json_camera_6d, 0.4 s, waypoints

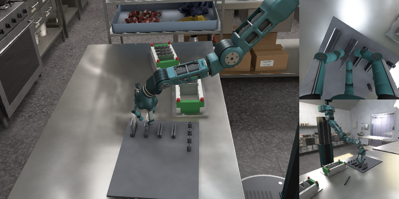R -12 82 1450, 3 72 69, 99 6 -11, 30, tips 0 -23 153, 20 12 152, -20 12 153. Base. Camera 953, -6 -83 -55
{"arm": {"position": [-0.012, 0.082, 1.450], "rotation": [0.121, -0.692, 0.712, 0.992, 0.062, -0.109], "gripper": 0.030, "thumb": [0.000, -0.023, 0.153], "index": [0.020, 0.012, 0.152], "middle": [-0.020, 0.012, 0.153]}, "base": [0.000, 0.000, 0.000]}

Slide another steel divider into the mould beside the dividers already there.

{"arm": {"position": [-0.011, 0.086, 1.453], "rotation": [0.121, -0.692, 0.711, 0.992, 0.061, -0.109], "gripper": 0.026, "thumb": [0.000, -0.019, 0.153], "index": [0.018, 0.011, 0.152], "middle": [-0.017, 0.010, 0.153]}, "base": [0.000, 0.000, 0.000]}
